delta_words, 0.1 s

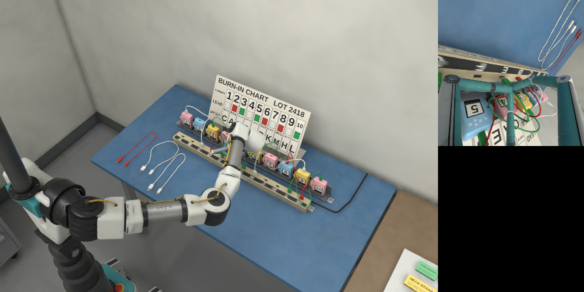R -56 1466 1239, -47 76 45, -56 -65 51, 0, tips 0 -3 164, 7 3 167, -7 3 168. Base. Camera 2300, -3 75 66, 100 4 0

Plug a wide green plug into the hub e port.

R down 5t500504498i490496494m511495494 B500500500
